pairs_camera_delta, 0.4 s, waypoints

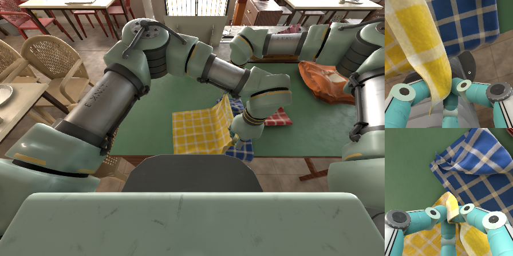R 168 -186 632, 0 34 94, 31 89 -32, 0, tips 0 -9 143, 6 4 143, -7 3 143. L 168 50 485, 0 53 85, 99 -12 7, 0, tips 0 8 143, 5 -3 142, -6 -1 142. Base. Head 0 58. Camera 1389, 0 -53 -85

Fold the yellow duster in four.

R: position x=+3 y=+0 z=+1 rotation rx=+0.0 ry=-0.2 rz=+0.1 grip=+27 thumb thumb_x=+0 thumb_y=+23 thumb_z=-16 index index_x=-29 index_y=-17 index_z=-27 middle middle_x=+29 middle_y=-16 middle_z=-27 | L: position x=+3 y=+0 z=+0 rotation rx=+0.0 ry=-0.1 rz=+0.1 grip=+27 thumb thumb_x=+0 thumb_y=-22 thumb_z=-15 index index_x=-27 index_y=+16 index_z=-25 middle middle_x=+27 middle_y=+13 middle_z=-23 | base forward=+0 left=-1 turn_left=+0.0 | head pan=-0.2 tilt=-0.1
